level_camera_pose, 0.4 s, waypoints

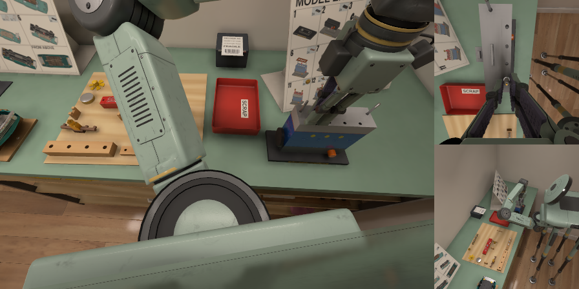R 200 268 217, 0 100 0, -5 0 -100, 12. Base. Head -8 61. Camera 449, 0 88 48, 100 0 0
R550567304500600500495500400012 B500500500 E500500

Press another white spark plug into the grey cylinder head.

R550567304500600500495500400022
